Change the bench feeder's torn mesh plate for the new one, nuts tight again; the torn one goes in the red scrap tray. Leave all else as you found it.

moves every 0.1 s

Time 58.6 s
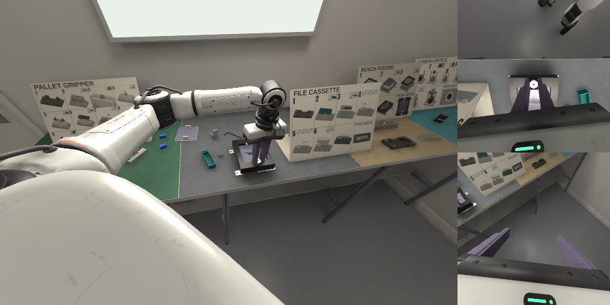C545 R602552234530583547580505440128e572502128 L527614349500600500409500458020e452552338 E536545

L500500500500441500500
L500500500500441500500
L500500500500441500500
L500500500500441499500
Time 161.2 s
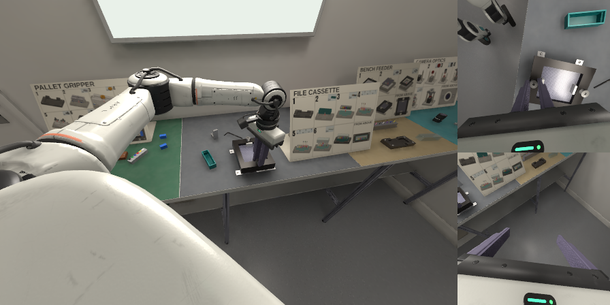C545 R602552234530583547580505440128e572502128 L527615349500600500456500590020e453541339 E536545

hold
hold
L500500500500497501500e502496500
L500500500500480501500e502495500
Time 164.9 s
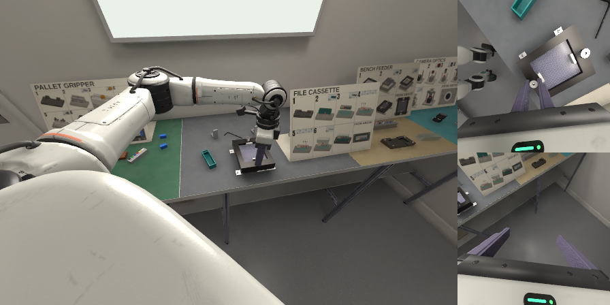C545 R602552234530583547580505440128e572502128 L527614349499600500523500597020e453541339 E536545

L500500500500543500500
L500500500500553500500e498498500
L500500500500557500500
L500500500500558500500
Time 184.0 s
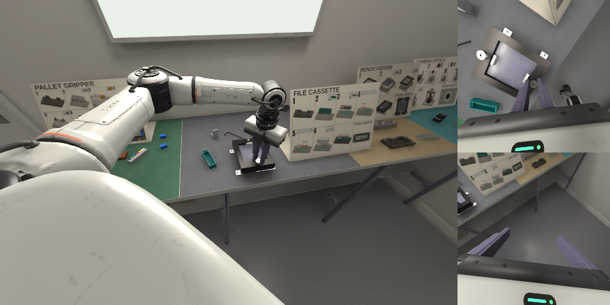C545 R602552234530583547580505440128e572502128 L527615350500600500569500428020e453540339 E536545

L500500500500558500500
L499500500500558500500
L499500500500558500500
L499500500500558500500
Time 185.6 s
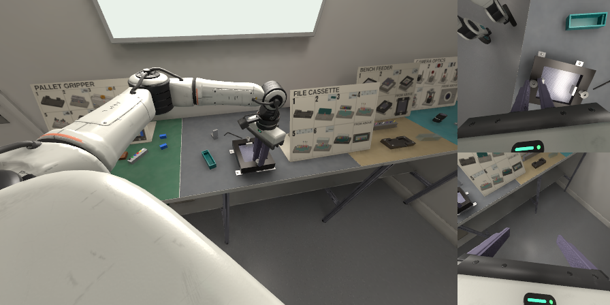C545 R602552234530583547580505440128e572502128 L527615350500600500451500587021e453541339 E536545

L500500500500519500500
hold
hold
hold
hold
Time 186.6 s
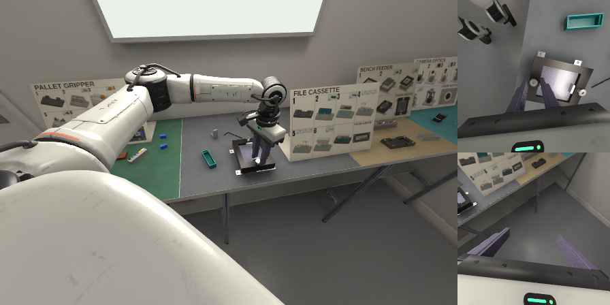C545 R602552234530583547580505440128e572502128 L527611349501600500442500581034e452540339 E536545

L497480498500457496536e488492501
L495480496499453493500e477493500
L492482495498452489500e467494499
Re499501500 L491484494496452487500
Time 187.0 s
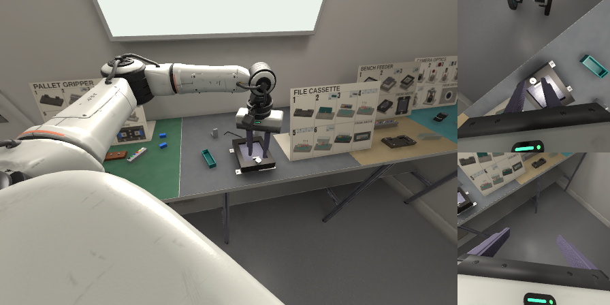C545 R602551234530583547580505441128e572502128 L524602348513599503403512523051e443535339 E536545

L491484493494452486500
L491485493492452485500
L490486493489453485500
L491485494487454485500
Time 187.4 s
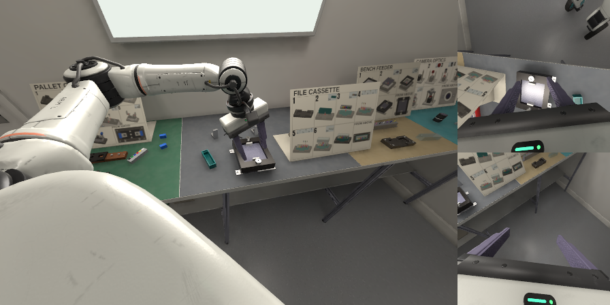C545 R602552234529583547580505441128e572502128 L520596345532595507418531452070e425536337 E536545

L491485494485455484500
L490485493483456483500
L490485493481457483500
L491486493478458484500
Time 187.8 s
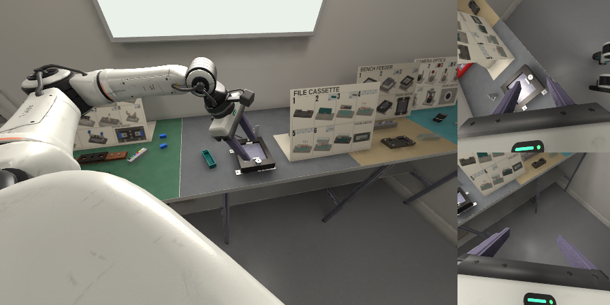C545 R602552234529583547580505441128e572502128 L516589342550586510476525406070e409538330 E536545

L492486494478461484500
L493489495481469487500
L494491496486479490500
L497495498493490495500
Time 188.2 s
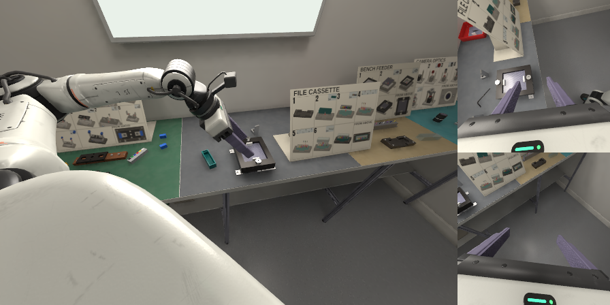C545 R602552234530583547580505441128e572502128 L513584340560579512519501402070e399539323 E536545

L500499500498497498500
hold
L500501500
hold
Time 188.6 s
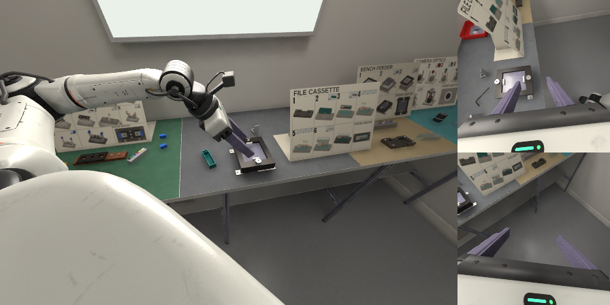C545 R602552234530583547580505440128e572502128 L513584340561579512520500402070e398539322 E536545

hold
hold
hold
hold
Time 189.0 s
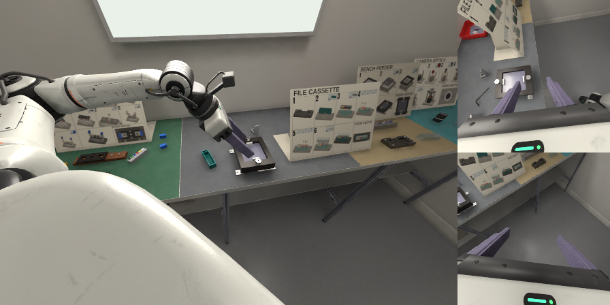C545 R602552234530583547580505440128e572502128 L513584340561579512520500402070e398539322 E536545

hold
hold
hold
hold
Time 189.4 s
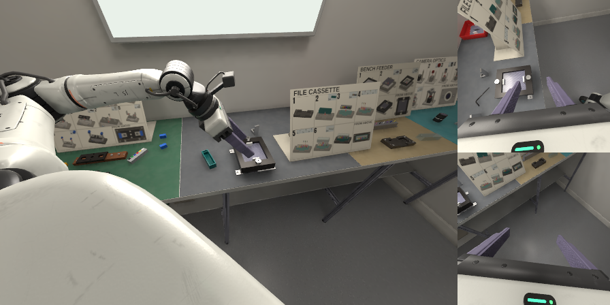C545 R602552234530583547580505440128e572502128 L513584340561579512520500402070e398539322 E536545

done
